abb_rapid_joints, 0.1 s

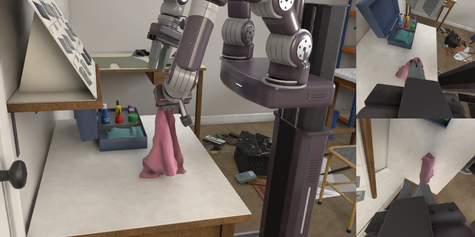R joints -35 5 28 95 0 31 93, 426 62 354, 29 19 -94, -79 -50 -35, 30. L joints 19 36 20 105 -120 -63 24, 407 130 251, 0 -81 -58, -100 -3 5, 2. Torso joints 792. Base. Camera 612 1099 574, -23 -91 -35, -97 23 3
T_ROB_R: MoveAbsJ [-34.6,5.2,28.5,94.9,-0.4,31.0,92.7], vmax, fine, tool0;
T_ROB_R: g_MoveTo 29.6;
T_ROB_L: MoveAbsJ [19.3,35.7,20.0,104.8,-120.4,-62.7,24.2], vmax, fine, tool0;
T_ROB_L: g_MoveTo 1.9;
Set_torso [792.2];
Set_base [0.0,0.0,0.0];

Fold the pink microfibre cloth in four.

T_ROB_R: MoveAbsJ [-33.5,3.3,28.7,96.5,-0.1,30.5,88.6], vmax, fine, tool0;
T_ROB_R: g_MoveTo 32.6;
T_ROB_L: g_MoveTo 0.1;
Set_base [-0.2,-0.1,0.0];
